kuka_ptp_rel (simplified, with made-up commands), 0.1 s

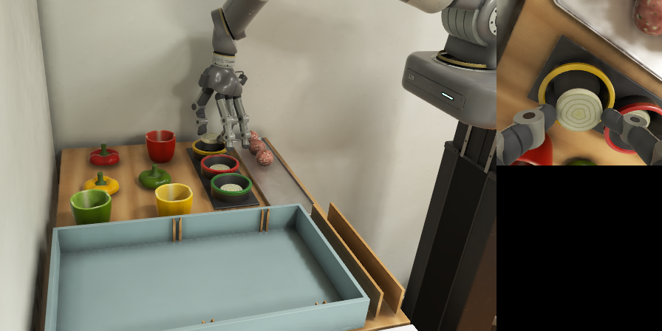R joints -2 69 -56 100 62 71 130, 536 -314 76, 14 10 -98, -51 86 1, 47, tips 0 -36 176, 30 96 176, 0 34 178, -30 96 176. Torso joints 882. Camera 835 862 596, -29 -84 -45, -95 29 7

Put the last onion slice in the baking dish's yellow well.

PTP_REL {A1 -0.39, A2 0.10, A3 -0.23, A4 0.12, A5 0.16, A6 -0.30, A7 0.49}
GRIP(32.1)
